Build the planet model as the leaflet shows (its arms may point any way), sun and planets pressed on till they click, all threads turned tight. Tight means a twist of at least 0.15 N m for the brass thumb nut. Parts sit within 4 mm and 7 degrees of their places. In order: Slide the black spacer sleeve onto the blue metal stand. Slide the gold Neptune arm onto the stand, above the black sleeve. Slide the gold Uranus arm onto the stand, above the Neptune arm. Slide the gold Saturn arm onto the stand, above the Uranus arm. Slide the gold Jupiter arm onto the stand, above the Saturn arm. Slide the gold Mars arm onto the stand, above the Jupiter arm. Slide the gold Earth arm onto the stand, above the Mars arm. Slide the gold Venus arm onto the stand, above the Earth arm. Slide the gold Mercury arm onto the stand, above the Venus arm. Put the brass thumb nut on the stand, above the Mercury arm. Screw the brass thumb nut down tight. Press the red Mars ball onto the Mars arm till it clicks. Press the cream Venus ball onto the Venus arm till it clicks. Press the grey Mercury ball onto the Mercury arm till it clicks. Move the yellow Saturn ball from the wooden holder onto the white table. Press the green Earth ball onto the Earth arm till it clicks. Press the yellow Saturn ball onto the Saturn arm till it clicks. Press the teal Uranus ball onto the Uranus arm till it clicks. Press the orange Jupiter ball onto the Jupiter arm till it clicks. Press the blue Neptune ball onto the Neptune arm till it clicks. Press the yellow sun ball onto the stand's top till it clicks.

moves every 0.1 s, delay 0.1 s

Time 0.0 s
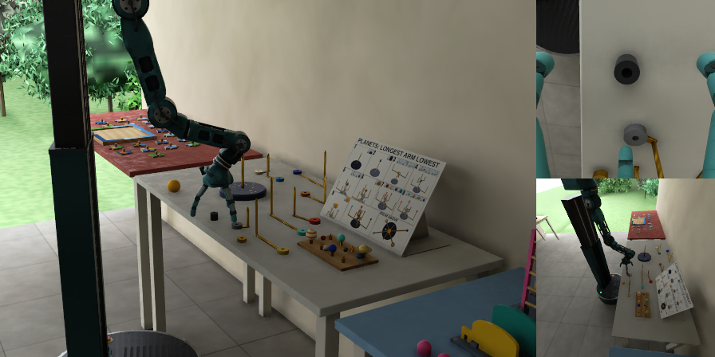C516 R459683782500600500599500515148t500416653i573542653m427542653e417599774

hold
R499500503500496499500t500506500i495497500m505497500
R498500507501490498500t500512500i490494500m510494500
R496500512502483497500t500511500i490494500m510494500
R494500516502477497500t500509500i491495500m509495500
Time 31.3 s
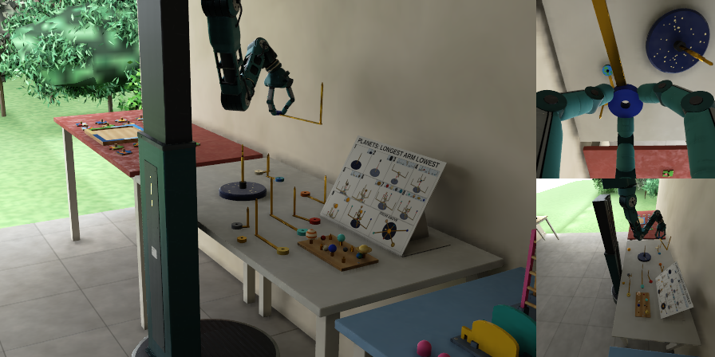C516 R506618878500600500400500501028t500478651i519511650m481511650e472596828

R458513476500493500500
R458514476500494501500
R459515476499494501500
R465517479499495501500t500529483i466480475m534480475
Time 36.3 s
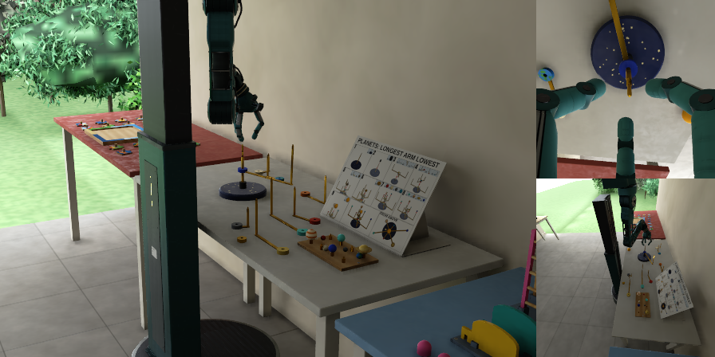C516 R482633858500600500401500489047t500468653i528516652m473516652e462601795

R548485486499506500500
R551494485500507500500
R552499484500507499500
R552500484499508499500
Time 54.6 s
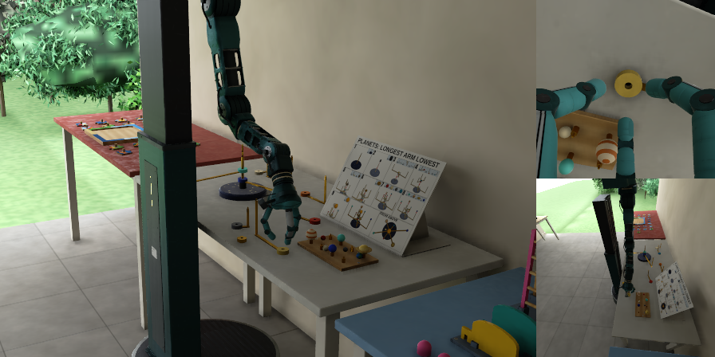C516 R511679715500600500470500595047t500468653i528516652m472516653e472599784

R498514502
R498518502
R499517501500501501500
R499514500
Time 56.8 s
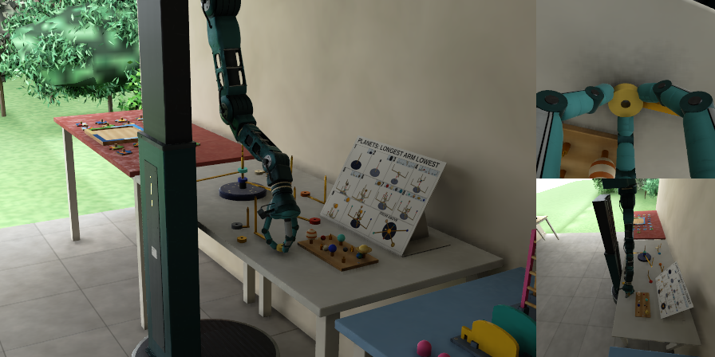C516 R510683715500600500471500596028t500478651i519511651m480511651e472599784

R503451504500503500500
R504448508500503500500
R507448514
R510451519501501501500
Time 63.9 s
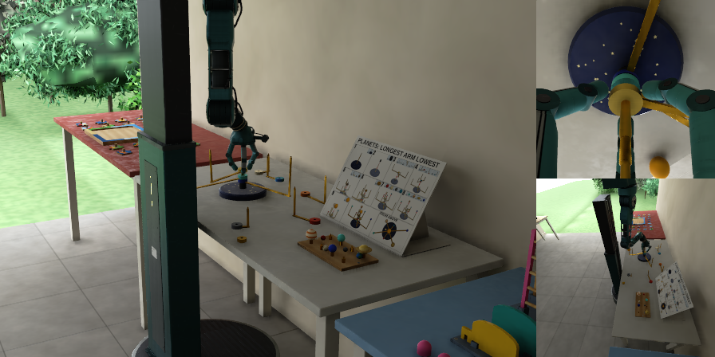C516 R476667860500600500420500440045t500469652i526515652m473515652e462599784

R500496500
R500488500
R499477500
R499467500
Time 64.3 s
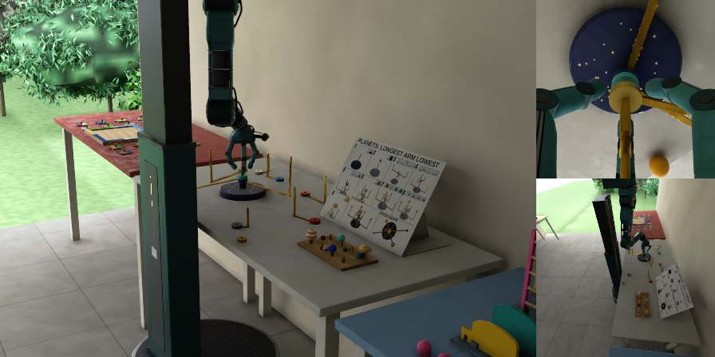C516 R476664860500600500420500440048t500468652i528516652m472516653e462599784

R500458500
R500452500
R504451502
R510454505500502500500
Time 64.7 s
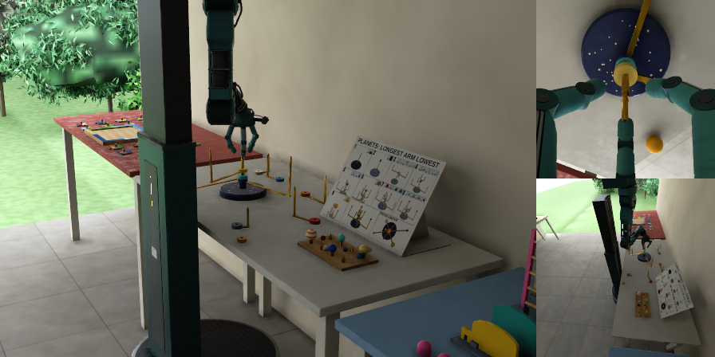C516 R476645860500600501420500440048t500468652i528516652m472516653e462600785

R521470510500503500500
R533496516499504500500
R540517519499504500500
R541526519500505499500
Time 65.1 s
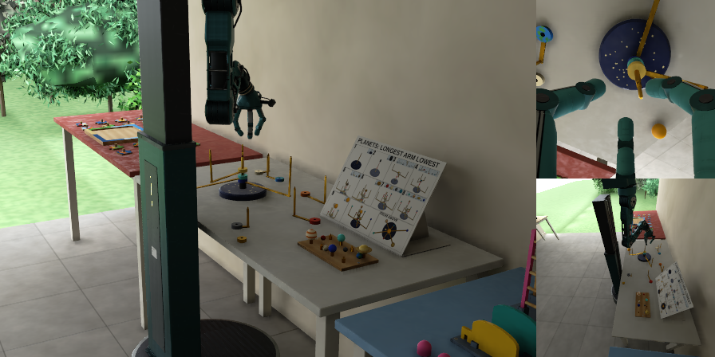C516 R487637865500600500417500444048t500468652i528516652m472516653e461601795

R541528517500505499500
R540529515500505499500
R540530507501506499500
R538530494501506499500
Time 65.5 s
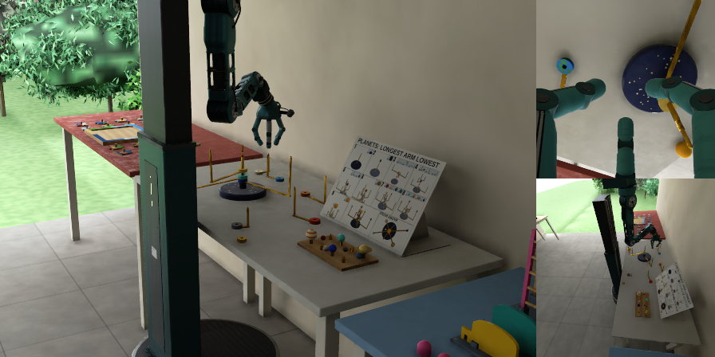C516 R504649872500600500413500450048t500468652i528516652m472516653e463601804

R537530483501506499500
R536529477501505499500
R535529474500505499500
R534530473500505499500
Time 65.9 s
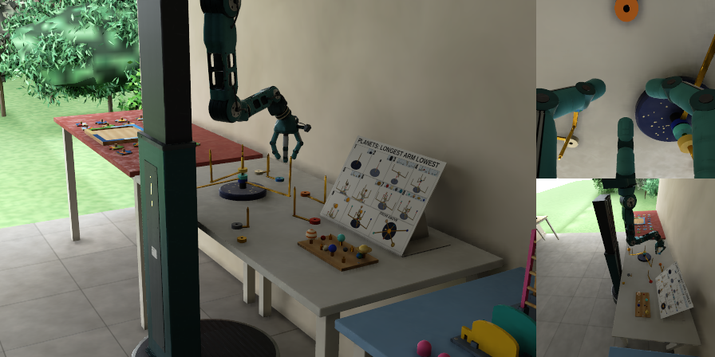C516 R520661864500600500410500457048t500468652i528516652m472516653e465601804

R531530476500504499500
R525530481500503499500
R517528486500502499500
R509523492500502499500
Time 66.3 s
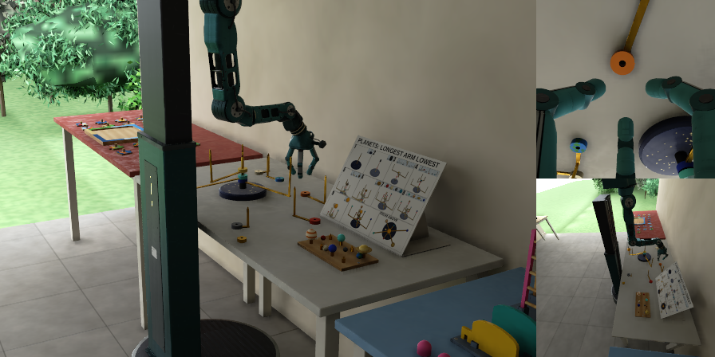C516 R532674855500600500407500463048t500468652i528516652m472516653e468601806

R503514496
R500506499
hold
hold
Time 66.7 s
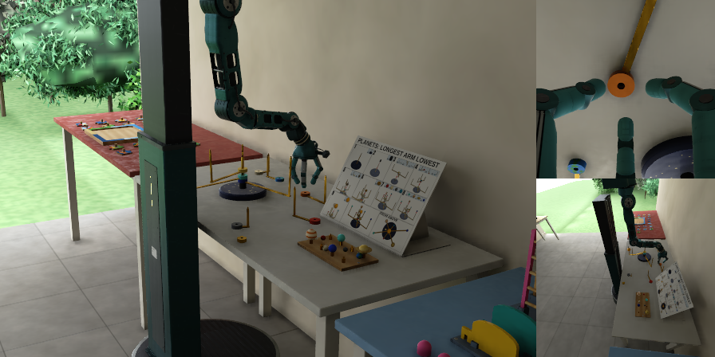C516 R534679853500600500407500464048t500468652i528516652m472516653e469601807

R501507502500501500500
R502515504
R502518504500501501500
R501517502
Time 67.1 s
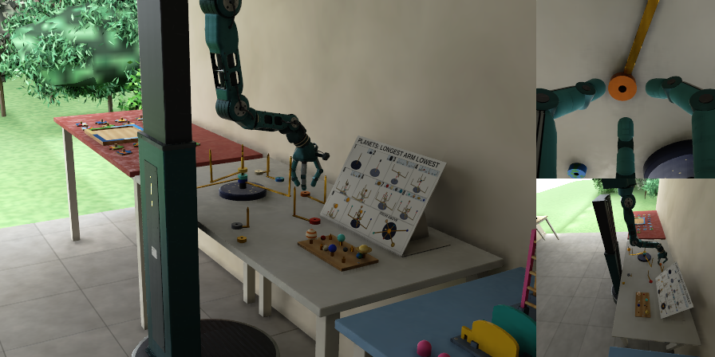C516 R534682854500600500406500465048t500468652i528516652m472516653e471600808

R501515501500501500500
R500512500
hold
R500502500
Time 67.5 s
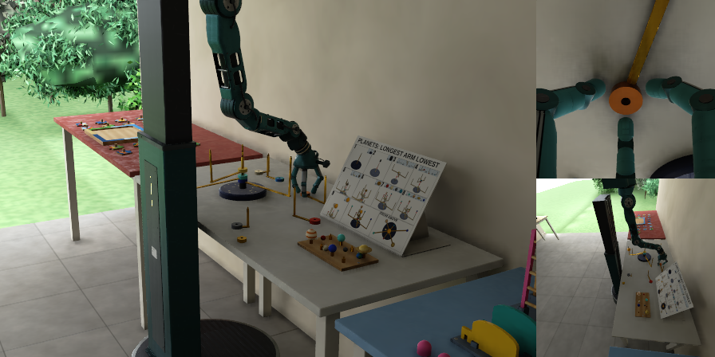C516 R535689855500600500406500466048t500468652i528516652m472516652e474600811

hold
hold
Rt500503500i498499500m502499500
Rt500508500i493496500m507496500
Rt500505499i494496498m507496498
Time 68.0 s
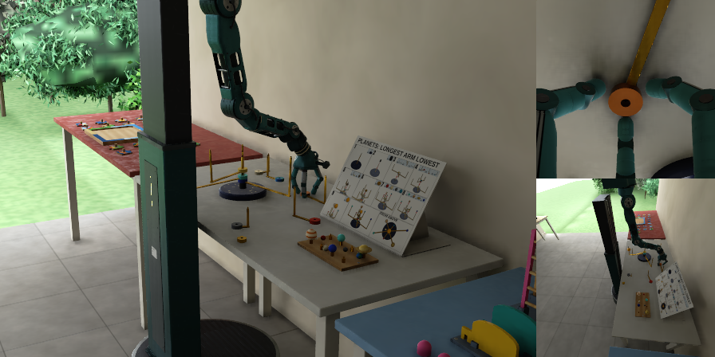C516 R535689855500600500406500466046t500469652i527516652m473516652e474600811

Rt500517493i478487490m523487489
Rt500528485i466480478m535480477
Rt500530483i465480475m535480474
R500498500t500528485m534480476
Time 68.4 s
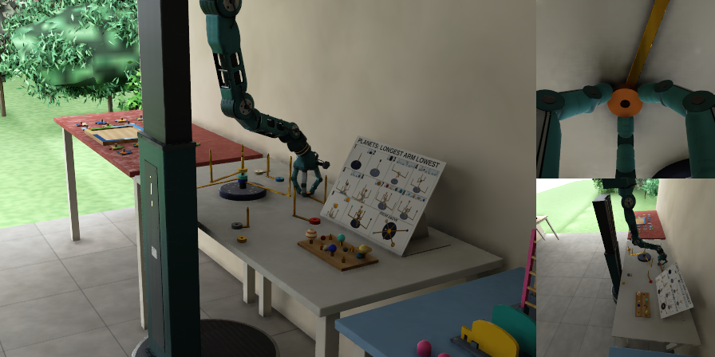C516 R535689855500600500406500466028t500477650i519511650m481511650e474600811

R500490500i467481476
R499481500
R493471500
R484463501
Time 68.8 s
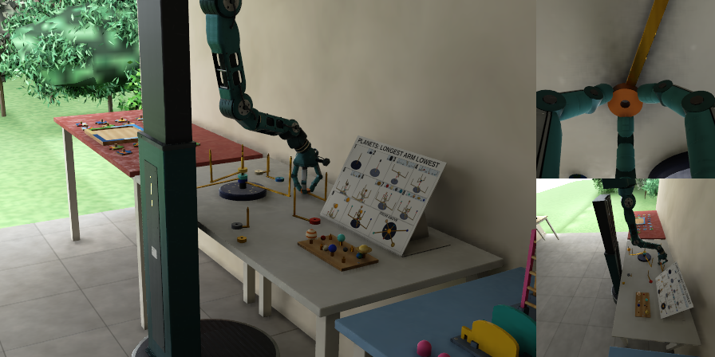C516 R534683855500600500406500466028t500477650i519511650m481511650e470600808

R474460502
R465461503
R459463503
R458464503
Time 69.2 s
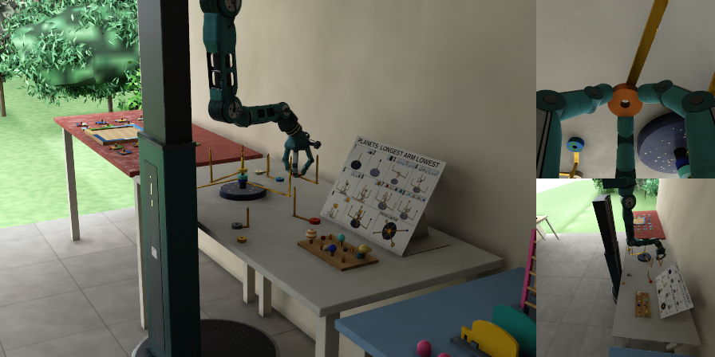C516 R522666856500600500406501466028t500477650i519511650m481511650e461601799

R458465504
R458465504
R458465504499499500500
R458464504
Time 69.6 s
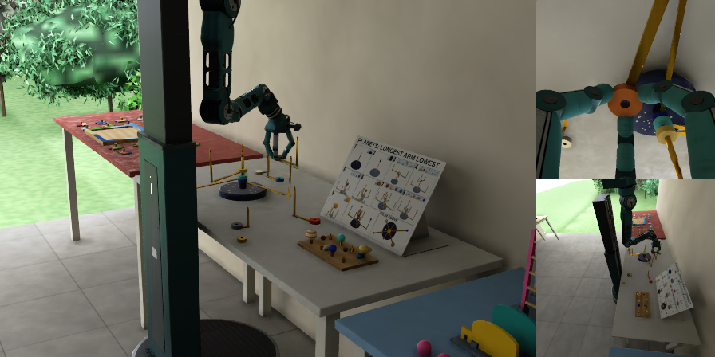C516 R506653857501600500406501466028t500477650i519511650m481511650e458601793

R459464504
R459465503
R460470503
R464477504
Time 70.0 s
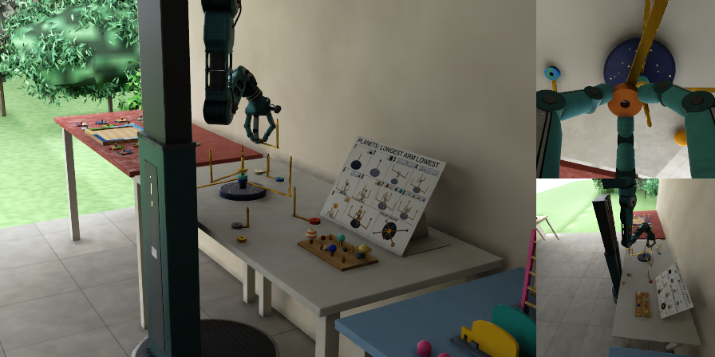C516 R489638859502600500406502465028t500477650i519511650m481511650e460600791

R474491503
R484503502
R492506501
R498503501500500501500
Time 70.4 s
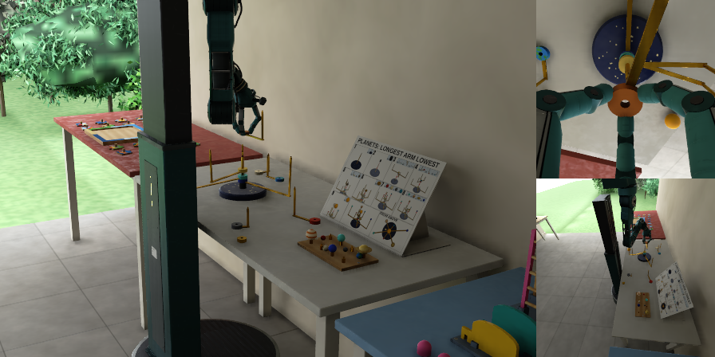C516 R477633860501600500406501465028t500477650i519511650m481511650e462601793

hold
R500500500
R499502500
R499510499
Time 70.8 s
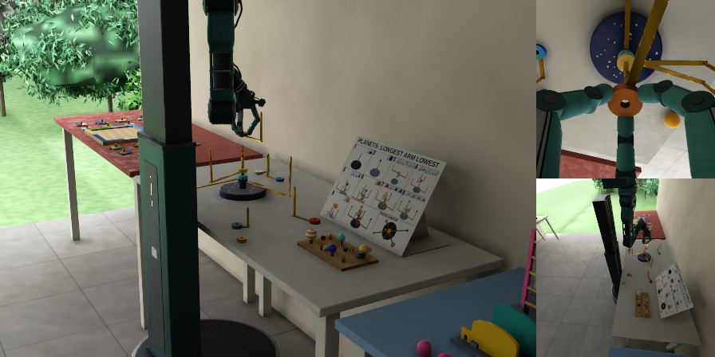C516 R477634860500600500406500465028t500477650i519511650m481511650e462601793

R499520499
R499527500
R500531500
R500532499500500501500
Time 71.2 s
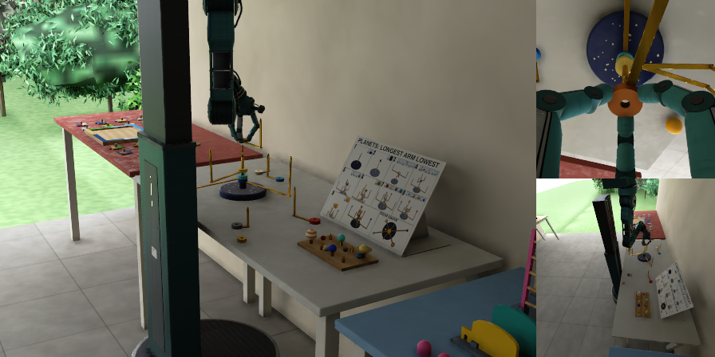C516 R476641860500600500406500465028t500477650i519511650m481511650e462600791

R500531500
R500531500
R500531499
R500527499
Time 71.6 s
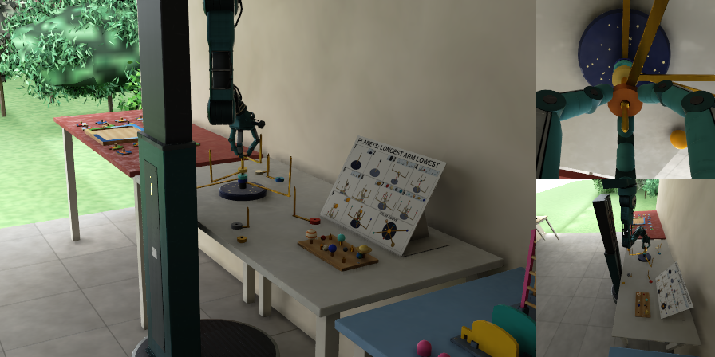C516 R476655860499600500406499465028t500477650i519511650m481511650e462600788

R501523499
R501518499
R500514499
R500508499
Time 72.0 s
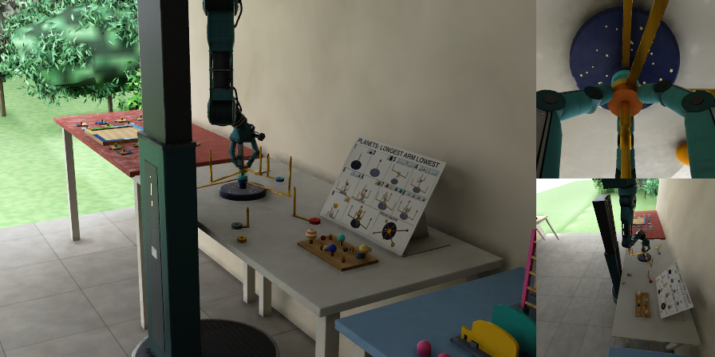C516 R476666860499600500406499465028t500477650i519511650m481511650e462600789

hold
hold
hold
Rt500515494i482489491m519489490
Rt500501500i499500500m501500500
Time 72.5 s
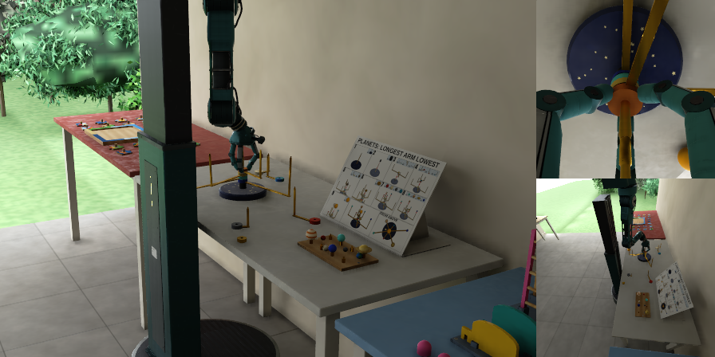C516 R476667860499600500406499465028t500477651i519511650m481511650e462600789

Rt500499500i501500500m499500500
R501500499t500499500i501501500m499501500
Rt500499499i501501499m499500499
Rt500498499i502501499m499501499
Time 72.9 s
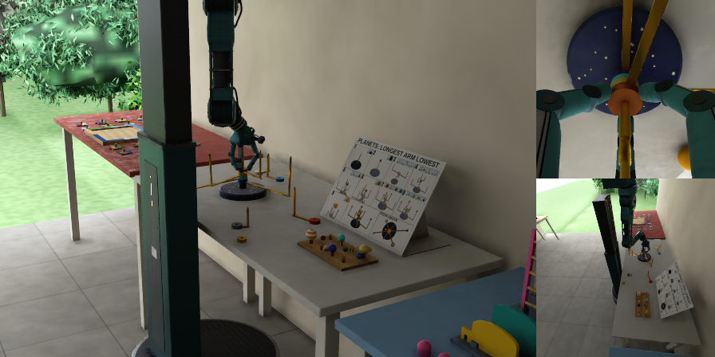C516 R476667860499600500406499465033t500475651i521512651m478513651e462600789

Rt500497500i502501500m499501500
Rm499501500
R500500500t500499500
hold
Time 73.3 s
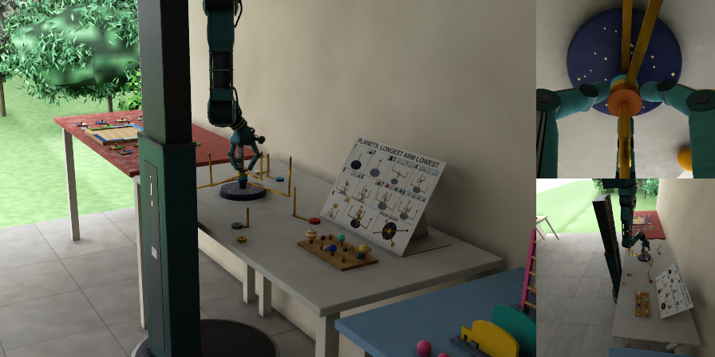C516 R476667860500600500406499465037t500472651i523513650m477513651e462600789

R499495500
R499487501t500499501i502501501m498501501
R499475501t500497501i503502501m497502501
R500463500t500497501i504502501m496502501
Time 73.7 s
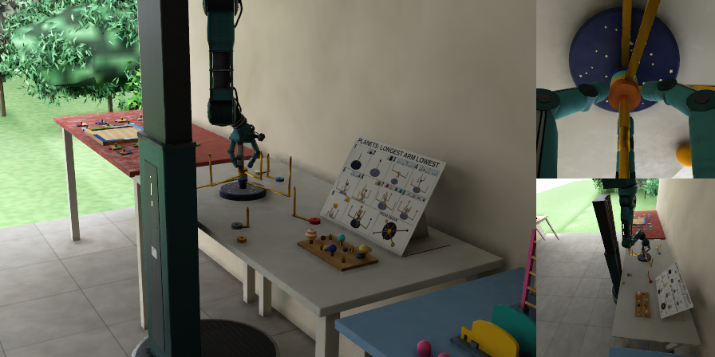C516 R476662860500600500406500465040t500471651i524514651m475514652e462600788

R500454500t500497501i503502501
R501449500
R508449498500502500500i502501501
R521455495500505500500
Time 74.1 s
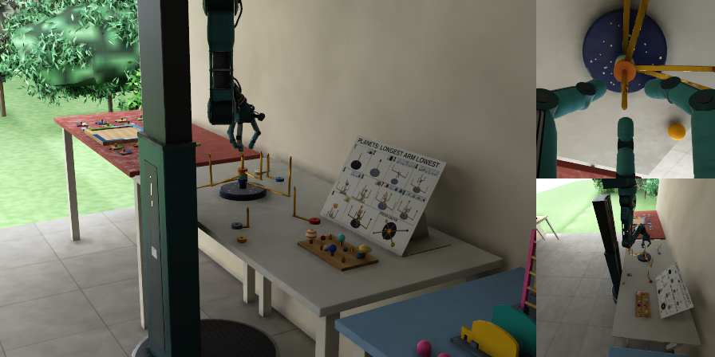C516 R477643860500600500406500465046t500468652i527516652m473516652e462600789

R534470491499507500500
R546489488499509500500
R552503486499510499500
R553510486500511499500
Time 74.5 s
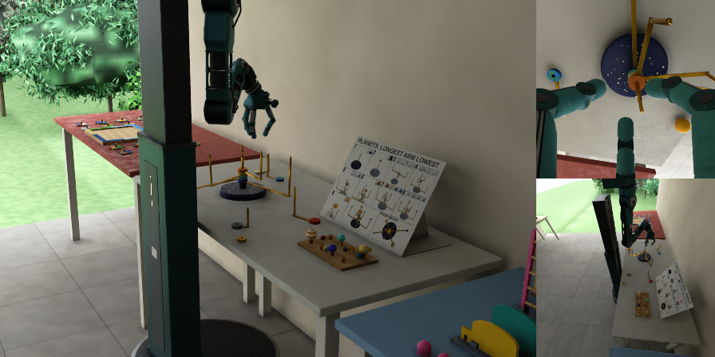C516 R495634855499600500402499478047t500468652i528516652m473516652e459601793

R553513486500512499500
R553514486500512499500
R552514486500513499500
R552514486500514499500
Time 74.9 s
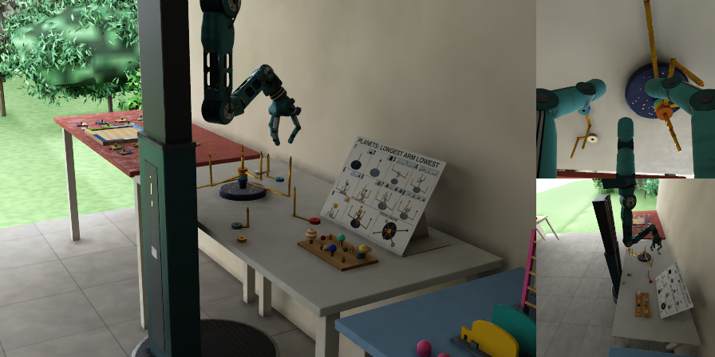C516 R517639848498600500400498496047t500468652i528516652m473516652e460601799

R549514480499514498500
R544515472499514498500
R533515462500514499500
R519515454500514499500
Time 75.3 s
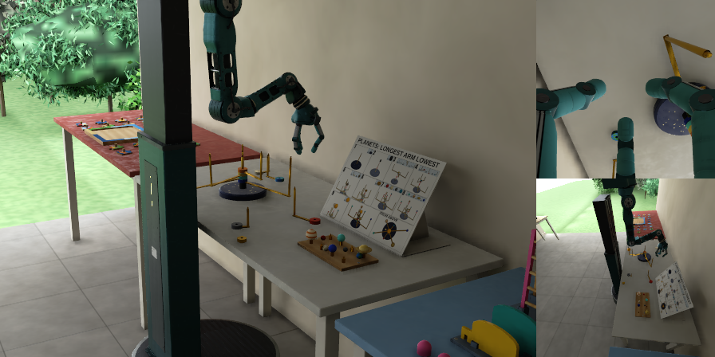C516 R535645836499600500401499516047t500468652i528516652m473516652e465601803

R509515448499515499500
R503515446499515499500
R501514446500514499500
R502514447500513499500
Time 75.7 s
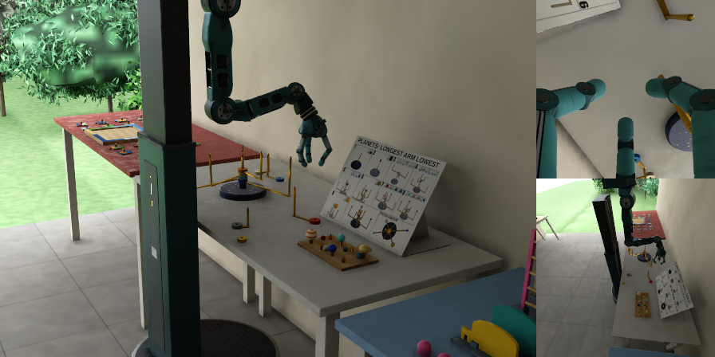C516 R537651814499600501407499537047t500468652i528516652m473516652e459601800

R502515446499513500500
R502516447499512500500
R501522449499511499500
R501530455499511499500
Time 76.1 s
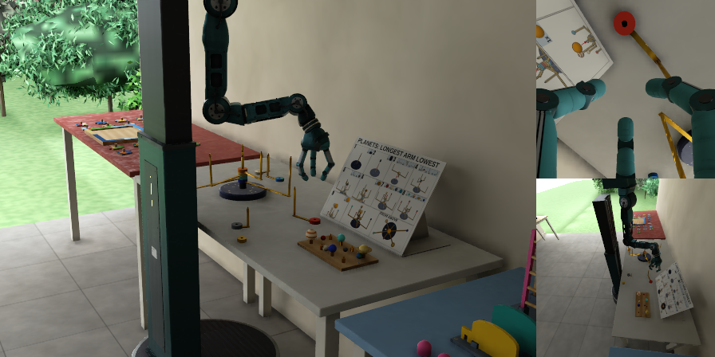C516 R538657794499600501414499551047t500468652i528516652m473516652e457601801

R500537464499509500500
R501540476499508500500
R501537486499506500500
R500529494499504499500
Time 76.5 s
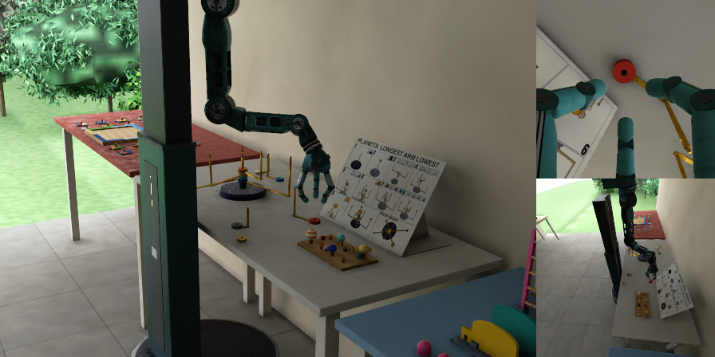C516 R538674780499600501422499562047t500468652i528516652m473516652e462601801

R500518498499502499500
hold
hold
hold
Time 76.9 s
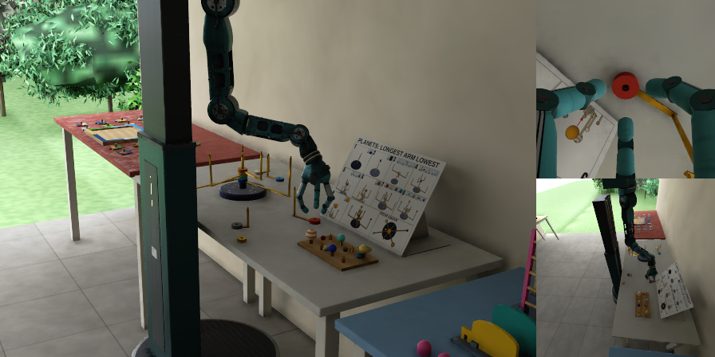C516 R538679779500600500423500564047t500468652i528516652m473516652e463601801

R500508502
R500515503499500500500
R500517502
R500517501
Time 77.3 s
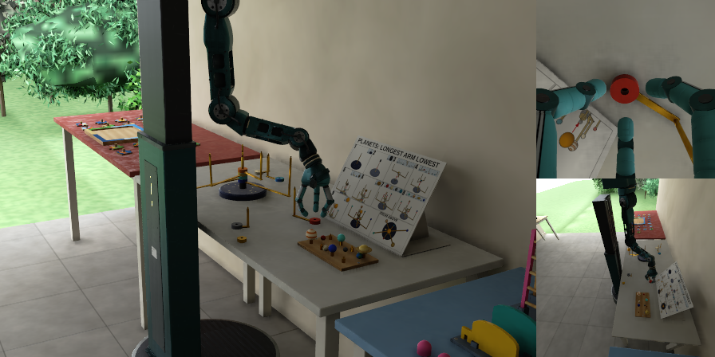C516 R538683780500600500423500564047t500468652i528516652m473516652e464601801

R500515501
R500511501
R500506500
hold
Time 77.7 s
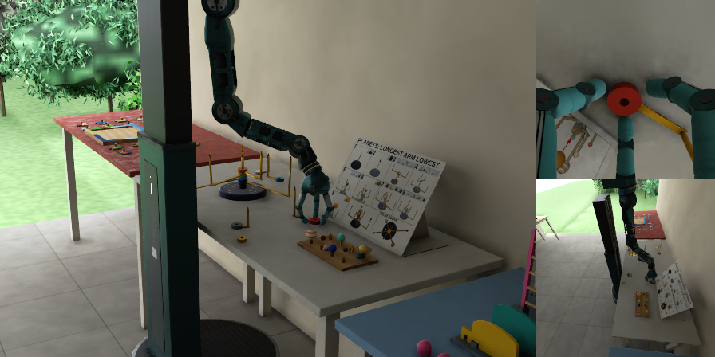C516 R538689780500600499423500564047t500468652i528516652m473516652e467601800

hold
Rt500502500i498499500m501499500
Rt500508500i493496500m506496500
Rt500503499i496498499m503498499
Rt500513495i483490493m516491493
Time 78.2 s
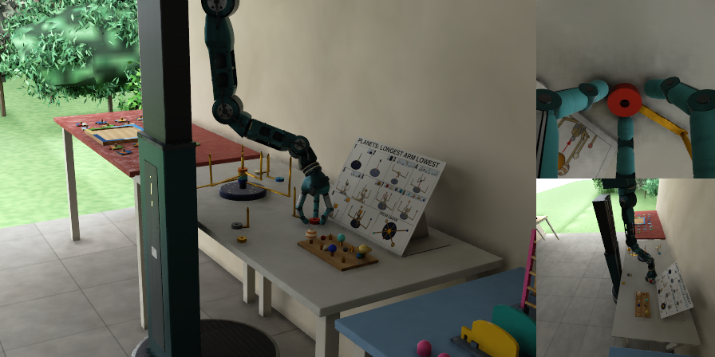C516 R538689780500600499423500564038t500473652i524514652m476514652e467601800

Rt500524489i470483482m529483483
Rt500530484i464479474m536479475
R500499500m534481476
R499491500i467481476
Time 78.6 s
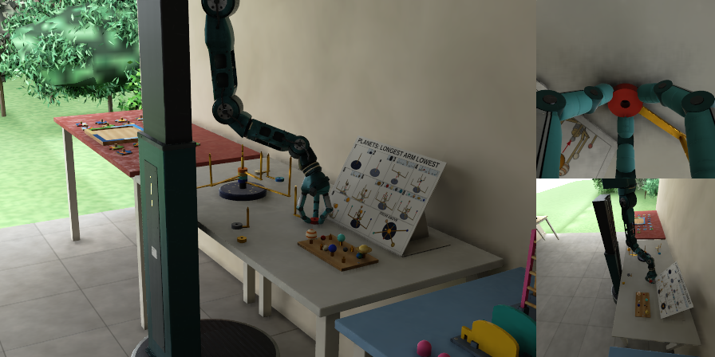C516 R538689780500600499423500564028t500477650i519511650m481511650e466601800

R499480500
R500468500500498500500
R500458500500496500500
R499451501500494500500
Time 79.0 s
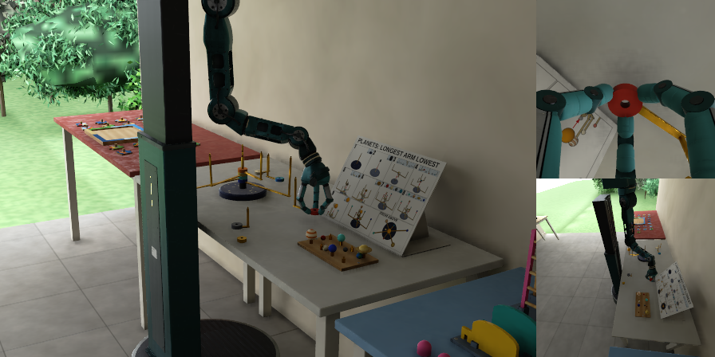C516 R538678780500600499422501562028t500477650i519511650m481511650e463601801

R499447503500492500500
R498446505500491501500
R498446506500491501500
R497446509501490501500
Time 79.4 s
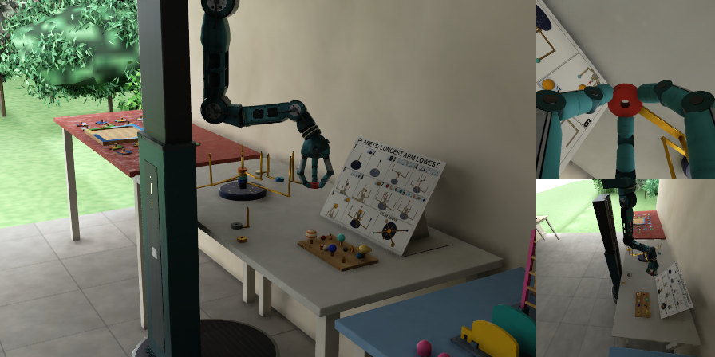C516 R537653782501600499414501552028t500477650i519511650m481511650e457601802

R496447513501489501500
R494451521500488500500
R491458529500488500500
R486472539500488501500
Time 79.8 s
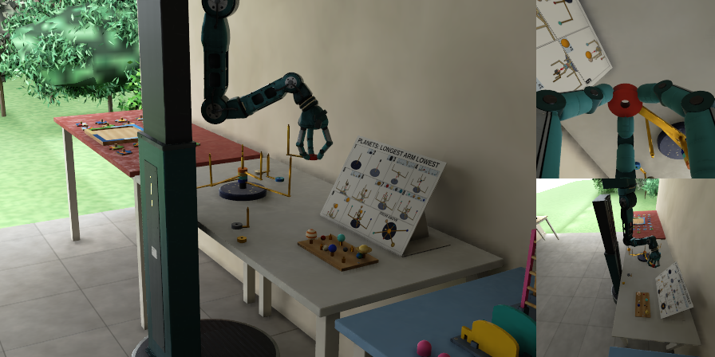C516 R534632790501600499407502536028t500477650i519511650m481511650e457601801

R483487547501488501500
R482496552501488501500
R482499553501488501500
R481500553501487501500
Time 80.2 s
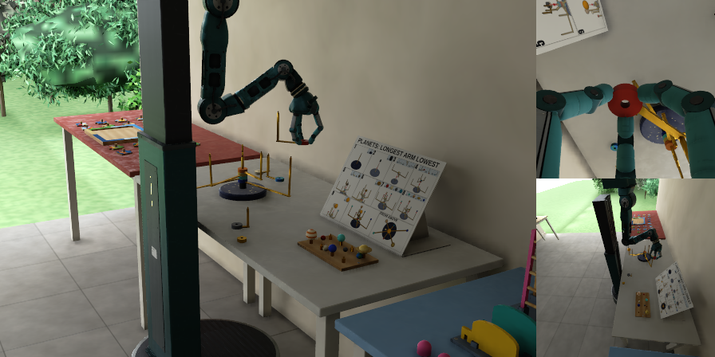C516 R528628809501600499402501521028t500477650i519511650m481511650e454601799

R479500552501487501500
R474500549501488500500
R468500545501488500500
R461500539501488501500
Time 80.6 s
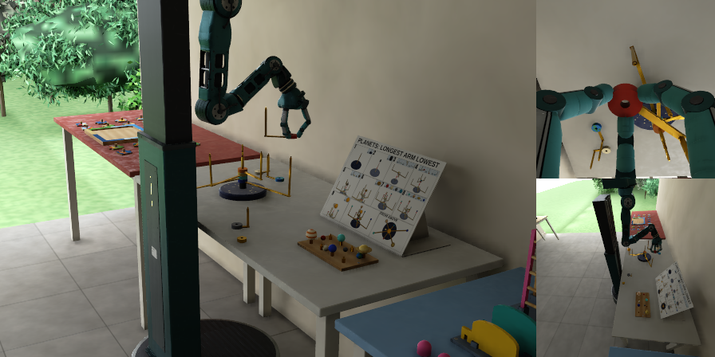C516 R517628832501600499400501500028t500477650i519511650m481511650e454600794

R456500534501489501500
R453500531500489501500
R453500530500490501500
R453500530501491501500
